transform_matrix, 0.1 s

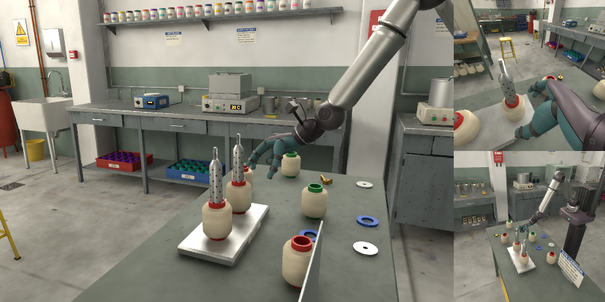R 667 98 156, 37 45 -81, 78 -62 1, 82, tips 15 -3 125, 23 97 126, 6 92 125, -10 40 66, -22 39 60. Base. Camera 399 922 456, 40 -88 -28, -91 -41 -1
matrix: 0.499 0.783 0.372 0.667 0.640 -0.622 0.451 0.098 0.584 0.013 -0.811 0.156; gripper: 0.082; thumb: 0.015 -0.003 0.125; index: 0.023 0.097 0.126; middle: 0.006 0.092 0.125; ring: -0.010 0.040 0.066; little: -0.022 0.039 0.060
base: 0.000 0.000 0.000

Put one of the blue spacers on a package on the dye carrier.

gripper: 0.070; thumb: 0.015 -0.011 0.123; index: 0.016 0.105 0.124; middle: 0.006 0.045 0.087; little: -0.021 0.039 0.060
